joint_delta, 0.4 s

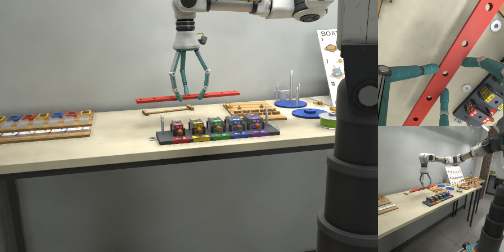R joints 38 62 -41 103 70 -95 -98, 520 -441 87, -1 2 -100, -61 79 2, 47, tips 0 -10 196, 31 25 201, -31 25 200. Torso joints 420. Base. Camera 25 737 342, 37 -89 -27, -92 -38 -3

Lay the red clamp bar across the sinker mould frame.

R403578522724531524698485t500513495i499491499m501491499 B500500500
